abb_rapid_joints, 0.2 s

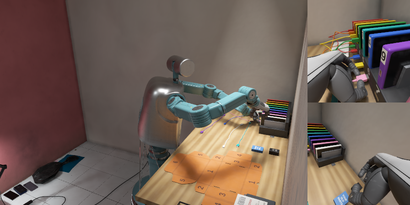R joints 147 76 -114 103 -79 61 -144, 561 -352 220, 1 37 -93, 100 -4 0, 11, tips 17 28 106, 18 66 108, 6 43 74. L joints 96 -3 -98 53 -146 79 -33, 747 25 14, 56 -24 -79, -41 -91 -2, 4, tips 17 -33 107, 19 -59 109, 7 -45 63. Torso joints 155. Base. Camera -28 -1631 804, 1 94 -34, 100 -2 -5
T_ROB_R: MoveAbsJ [146.9,76.3,-114.1,102.9,-79.0,61.3,-143.7], vmax, fine, tool0;
T_ROB_R: g_MoveTo 11.1;
T_ROB_R: Set_thumb [17.4,28.4,106.4];
T_ROB_R: Set_index [17.6,65.9,108.1];
T_ROB_R: Set_middle [6.3,43.2,74.1];
T_ROB_L: MoveAbsJ [96.2,-3.3,-98.0,53.2,-146.4,78.5,-32.9], vmax, fine, tool0;
T_ROB_L: g_MoveTo 4.1;
T_ROB_L: Set_thumb [17.2,-33.1,106.9];
T_ROB_L: Set_index [18.5,-59.3,108.6];
T_ROB_L: Set_middle [6.6,-45.1,62.8];
Set_torso [154.9];
Set_base [0.0,0.0,0.0];

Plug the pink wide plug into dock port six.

T_ROB_R: MoveAbsJ [146.8,76.2,-114.1,102.6,-78.9,61.2,-143.9], vmax, fine, tool0;
T_ROB_R: g_MoveTo 11.3;
T_ROB_R: Set_thumb [17.1,28.3,106.4];
T_ROB_R: Set_index [17.5,65.8,108.0];
T_ROB_R: Set_middle [6.3,43.4,73.9];
T_ROB_L: MoveAbsJ [96.2,-4.3,-97.9,50.8,-146.3,77.6,-33.8], vmax, fine, tool0;
T_ROB_L: g_MoveTo 0.0;
T_ROB_L: Set_thumb [22.2,-59.4,88.0];
T_ROB_L: Set_index [24.1,-34.0,88.6];
T_ROB_L: Set_middle [6.6,-44.6,63.5];
